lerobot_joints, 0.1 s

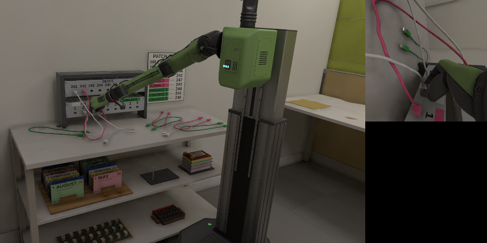R joints -17 64 58 -18 24, 331 -781 844, -10 -75 -65, 99 -13 0, 2, tips 16 34 124, 16 58 125, 7 45 63, -10 43 56. Torso joints 733. Base. Camera 1158 798 1352, -67 -68 -30, -73 68 7
{"j1.pos": -17.2, "j2.pos": 63.6, "j3.pos": 58.2, "j4.pos": -17.9, "j5.pos": 24.0, "grip.pos": 3, "thumb_x.pos": 16.1, "thumb_y.pos": 34.0, "thumb_z.pos": 123.9, "index_x.pos": 15.8, "index_y.pos": 58.2, "index_z.pos": 125.3, "middle_x.pos": 6.7, "middle_y.pos": 44.8, "middle_z.pos": 63.1, "ring_x.pos": -10.1, "ring_y.pos": 43.2, "ring_z.pos": 56.0, "t1.pos": 732.6, "forward.pos": 0.0, "left.pos": 0.0, "turn_left.pos": 0.0}

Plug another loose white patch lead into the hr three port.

{"j1.pos": -16.8, "j2.pos": 63.5, "j3.pos": 56.9, "j4.pos": -16.8, "j5.pos": 23.7, "grip.pos": 0, "thumb_x.pos": 21.3, "thumb_y.pos": 68.6, "thumb_z.pos": 107.1, "index_x.pos": 22.7, "index_y.pos": 25.2, "index_z.pos": 107.4, "middle_x.pos": 6.6, "middle_y.pos": 44.8, "middle_z.pos": 63.1, "ring_x.pos": -10.0, "ring_y.pos": 43.3, "ring_z.pos": 56.0, "t1.pos": 732.6, "forward.pos": 0.0, "left.pos": 0.0, "turn_left.pos": 0.0}
